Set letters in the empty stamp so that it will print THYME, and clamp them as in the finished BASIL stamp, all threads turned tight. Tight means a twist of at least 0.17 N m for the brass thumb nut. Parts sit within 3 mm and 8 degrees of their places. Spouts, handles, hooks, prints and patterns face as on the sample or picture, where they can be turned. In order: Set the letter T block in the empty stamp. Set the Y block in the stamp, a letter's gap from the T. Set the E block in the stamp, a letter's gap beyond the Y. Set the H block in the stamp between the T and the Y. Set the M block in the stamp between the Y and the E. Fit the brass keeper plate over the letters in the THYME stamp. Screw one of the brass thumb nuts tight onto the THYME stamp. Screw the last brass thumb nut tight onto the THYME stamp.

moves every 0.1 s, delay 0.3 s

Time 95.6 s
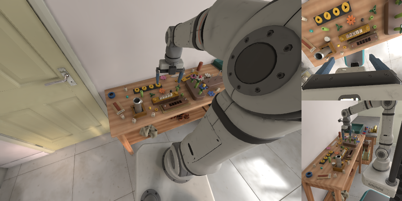C552 R522601357501600500600499507110e531514269

hold
B500500498
B500500492
B500500483
B500500470
R501500500 B500500459
B500500448
B500500437
B500499427
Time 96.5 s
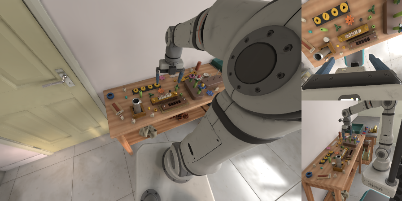C552 R522601357501600500600499507110e532514269

R501500500 B500499417
R501500500 B499499408
B500498401
B500498394
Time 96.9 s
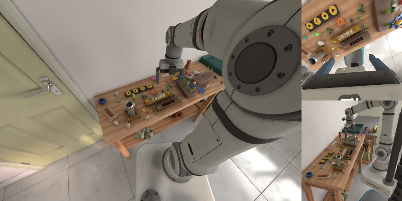C552 R522601357501600500600499507110e531514269

B500498388
R501500500500501500500 B500497382
B499497379
B499496377
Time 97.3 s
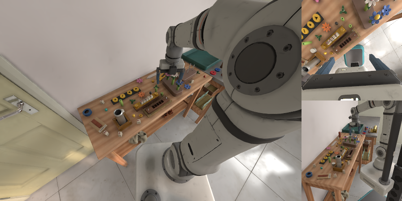C552 R522601357500600500600500507110e532514269

B500494377
B500495377
B499495377
B501491386
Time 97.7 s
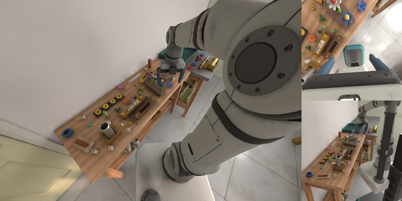C552 R522600357501600501600499506110e532514270

B498494395
B495494398
B498489410
B497490416
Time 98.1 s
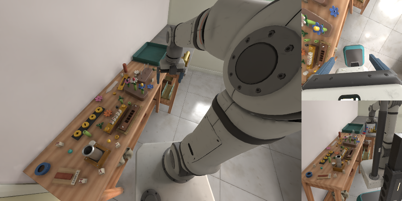C553 R522601357500600500600500506110e530514268

R497500499 B495491419
B497487431
B497487439
B496488445
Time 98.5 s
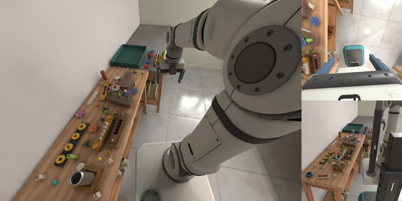C553 R522601357500600500600500506110e531514268

B496486455
R501500501500499500500 B496486464
B497486471
B501485480
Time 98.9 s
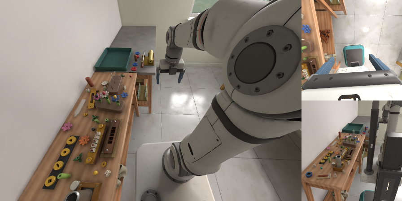C552 R522601357501600500600499506110e532514270

B509485488
R499501501 B519486496
B529487507
B537488515
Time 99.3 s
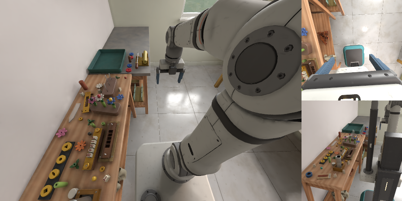C552 R522601357500600501600499507110e532514270

B543489517
B547490518
B549491519
B549491519
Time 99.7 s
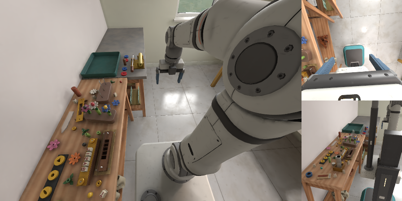C552 R522601357500600501600499507110e532514269

B547492519
B542493519
B535493519
B527493519
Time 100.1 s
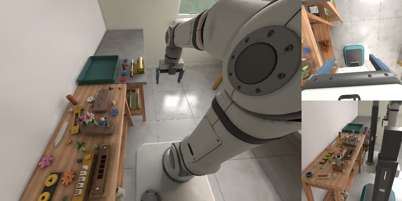C552 R522601357500600500600499507110e532514269

B518494519
hold
B502494521
B500495521
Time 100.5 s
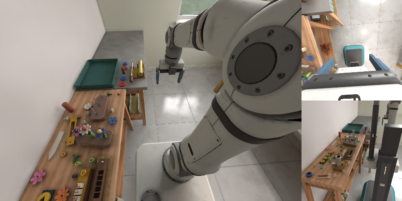C552 R522601357501600500600499507110e531514269

B500495527
B499495536
B500495546
R499500500 B500496556
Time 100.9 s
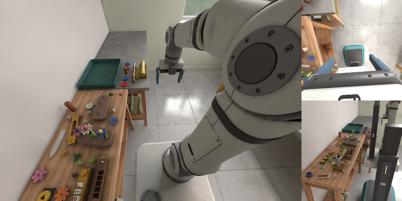C552 R522601357500600501600499507110e531514269

B500495566
B500496575
R500499499 B501497583
B501496593
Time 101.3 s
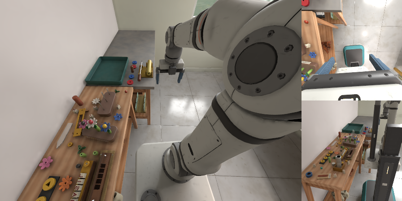C552 R521601357501600500600499507110e531514269

B501496601
B502498609
R497501502 B502498616
R499501500500499500500 B500496621
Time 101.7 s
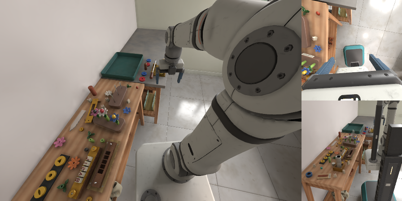C552 R521601357500600500600500507110e531514269

B502500620
R497501502 B501501620
B498497616
B501502609
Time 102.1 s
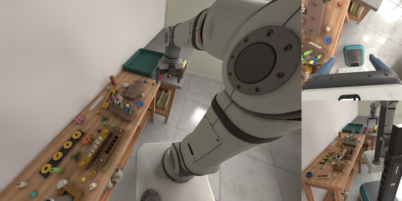C552 R521601357500600501600500508110e530514270

B502505605
B499499600
B501502597
B502506591
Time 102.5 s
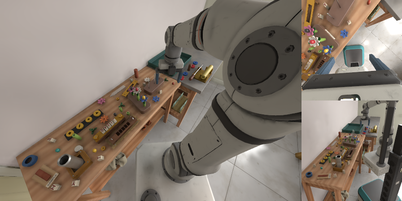C552 R521600357500600501600500508110e530514270

B500502586
B501503582
B503506573
B501503563
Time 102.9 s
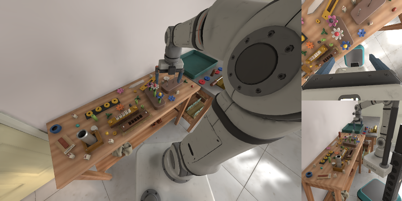C553 R522601357501600500600499508110e534514268

R506498497 B500503558
R502499499500501500500 B501505548
B499504540
B499504532
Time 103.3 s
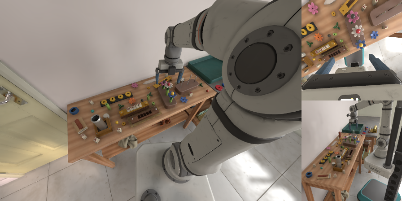C552 R521601357501600500600499508110e532514269

B499505521
R499501502
hold
hold
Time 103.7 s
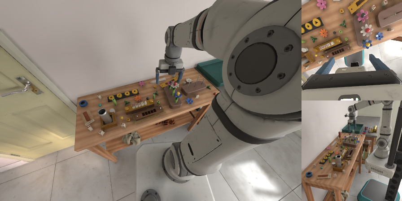C552 R521601357501600500600499507110e531514269

hold
hold
hold
hold
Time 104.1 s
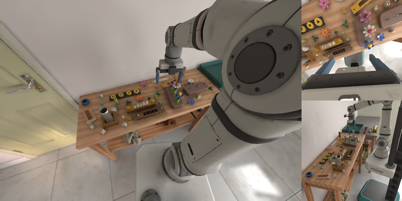C552 R522601357501600500600499507110e531514269

R500489500 B500500500
R498481498500499500460
R486488493500493500460
R474501485500486500460
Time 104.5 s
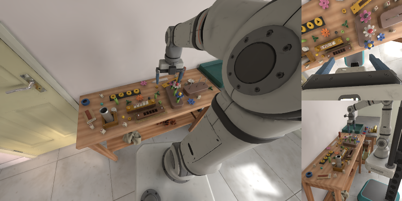C552 R522600357501600500600499507110e531514269

R467514481500482500500
R465522480500481500460
R465525480499481501460
R464526479499481501460
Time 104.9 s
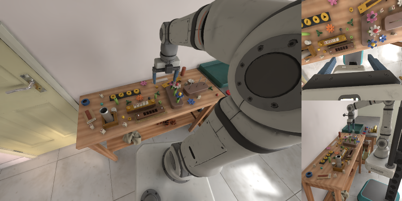C552 R512599352501600501597499525091e532514265

R464526480500481501460
R464525480500481501465
R465525479500481500500
R465526480500481500500
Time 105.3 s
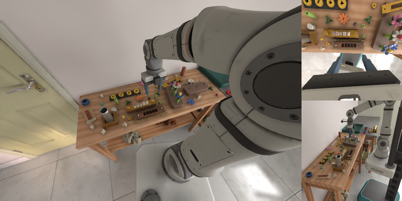C552 R499608344501600500588499548060e532514265

R464526480499481501500
R464525480499481501500
R464525480500481501500
R464525479500481501500
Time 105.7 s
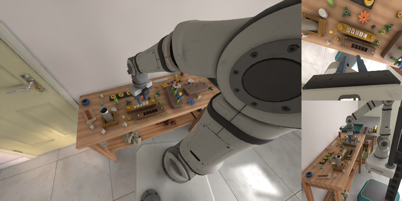C552 R482621334501600500568499573029e528514271

R465526479499481501500
R465526480499481500500
R468526482500483500500
R472525485500486501500
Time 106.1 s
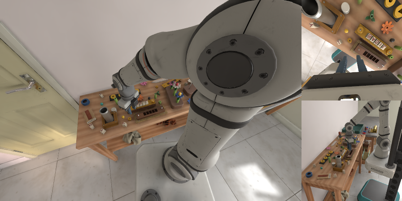C552 R468630327500600500548499588029e522515275

R484524491500491501500
R494521497
R499514500
R500507500
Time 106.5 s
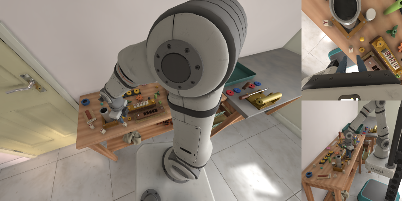C552 R455641319501600500526500597029e510517281

hold
R500501500
hold
hold
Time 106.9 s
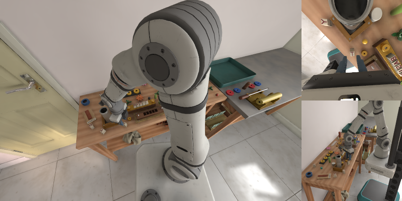C552 R455647319500600500525500597029e506519283

hold
R499507502
R497515504500499500500
R497519503
R499519501
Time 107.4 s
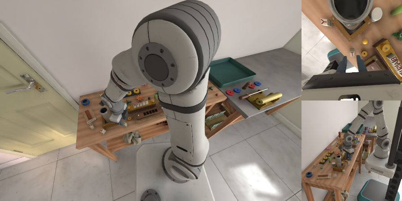C552 R455647319500600500525500597029e505519284

R501518500
R501516500
R500509500
R500503500
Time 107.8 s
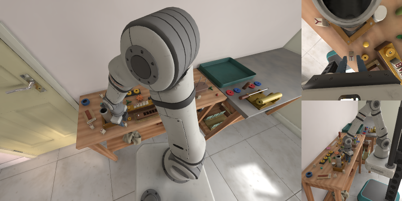C552 R454655320500600500524500597029e498522289

hold
R500500500500500500481
hold
hold
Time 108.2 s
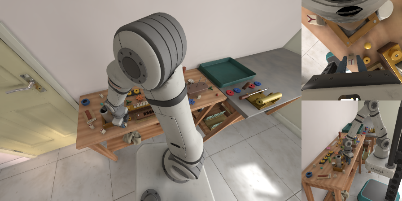C552 R454659320500600500524500597029e497523290

hold
hold
hold
hold
hold
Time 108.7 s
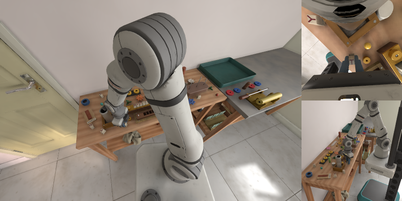C552 R454659320500600500524500597016e497523290

R500490500
R501479500
R507469503500503500500
R513466507500507500500
R523474512500513500500
R531486516500517500500
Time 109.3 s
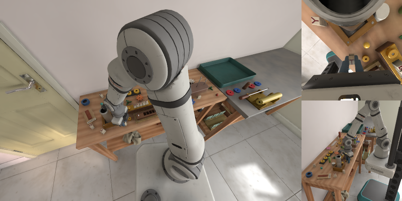C552 R454654320500600500524500597016e500522288

R534493518500518500500
R535495518500518499500
R535497517500518499500
R535498518500518499500
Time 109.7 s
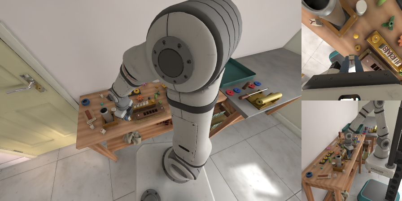C552 R463644325499600500540500591016e511518283

R535498518500518500500
R535498518500518500500
R535498518501518499500
R535498518501519499500
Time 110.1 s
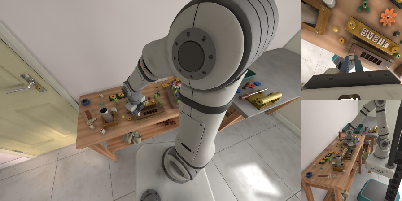C552 R478642333500600500563500577016e518516283

R534498518500519499500
R534499517500518500500
R529505515500514500500
R522511511500511499500
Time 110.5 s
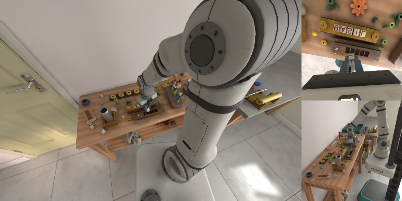C552 R493641340500600500582500557016e523516283

R511516507500506499500
R503518502
R500514500
R500507500
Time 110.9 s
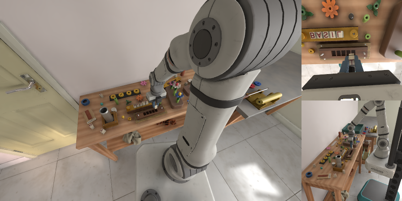C552 R506643347500600500593501537016e525516287

R500502500
hold
hold
R500500500
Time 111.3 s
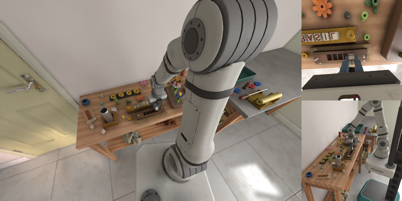C552 R507649347500600500593500536016e523518292

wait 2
R500502499500501500500
R499505498
R499507497500501500500
R500507498
R500507499
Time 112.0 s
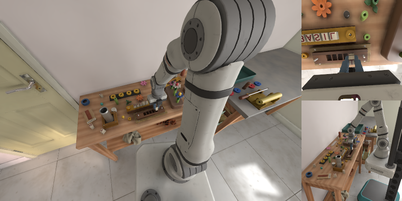C552 R506650347500600500594500535016e523518293

R500507500
R500507500
R500507500
hold
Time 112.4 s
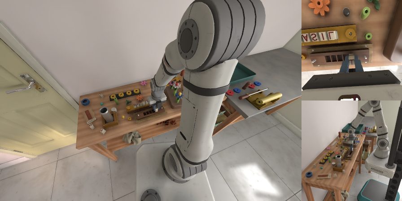C552 R506653346500600500594500535016e522519295

hold
R500500500
hold
hold
hold
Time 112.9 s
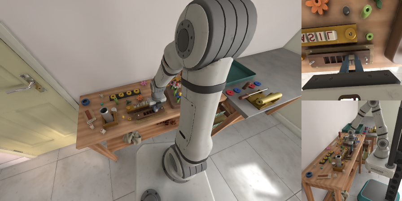C552 R506655346500600500594500535016e522519297

R500500500500500500510
hold
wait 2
R500499500
R500492500
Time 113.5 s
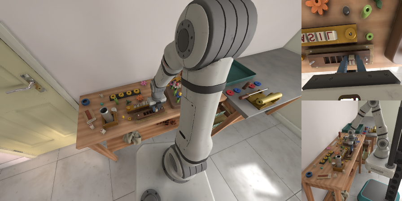C552 R506655346500600500594500535026e522519297

R499482499
R493477496501495500500
R485476493502488500500
R479481490502483499500
R477486489502482498500
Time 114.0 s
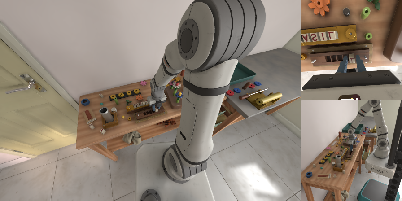C552 R506651346500600500594500535026e523518293

R476490489502481498500
R476490488502481499500
R476490488502481498500
R476490488502481498500
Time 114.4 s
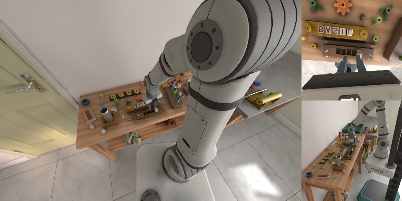C552 R497643342502600504582497557026e523516283

R476490489502481498500
R476490489502481498500
R476490489502481497500
R475490489502481497500
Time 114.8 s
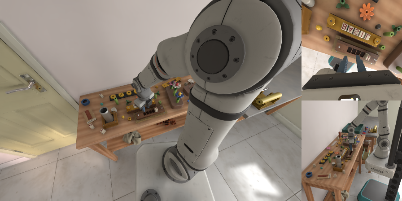C552 R488639337503600507565493576026e523515279

R476490488501481497500
R476490488501481497500
R476490489501481497500
R476490489501481497500
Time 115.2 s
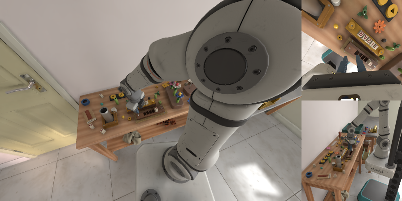C552 R477635333505599511541488591026e522515275

R476490489501481496500
R476490488501481496500
R476490488501481496500
R477490488501481496500
